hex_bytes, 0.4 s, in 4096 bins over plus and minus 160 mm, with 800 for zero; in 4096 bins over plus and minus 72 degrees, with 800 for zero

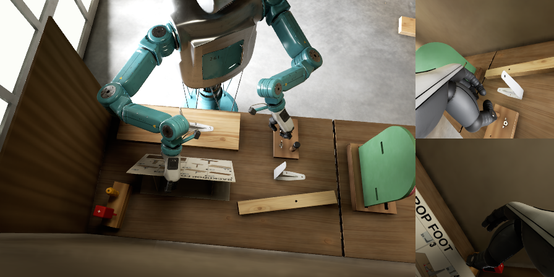R -130 955 196, -29 96 -2, 7 0 -100, 65, tips 15 7 125, 21 87 126, 4 88 125. L 285 1010 383, 0 100 -4, -74 3 67, 5, tips 18 -32 106, 18 -62 108, 6 -43 74. Base. Camera 1294, 1 94 33, 100 -1 0

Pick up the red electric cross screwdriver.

4EA9F0B098237668C2502800800800800800800800800800800800800800800800F0D800800800800800800800800800800800800
